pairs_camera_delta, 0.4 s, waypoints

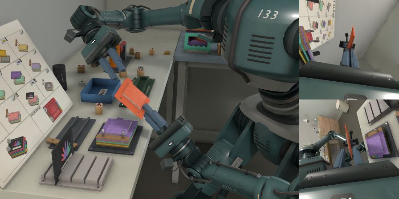R -87 -74 940, 51 78 -38, -66 63 41, 24. L -11 27 907, -69 -73 3, 65 -64 -41, 2. Base. Camera 517, 2 -91 -42

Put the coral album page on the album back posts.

R: position x=-9 y=+35 z=-3 rotation rx=+3.3 ry=-8.8 rz=+18.2 | L: position x=-17 y=+10 z=+33 rotation rx=-4.5 ry=+8.2 rz=-19.3 grip=-2 | base forward=+0 left=+0 turn_left=+0.0
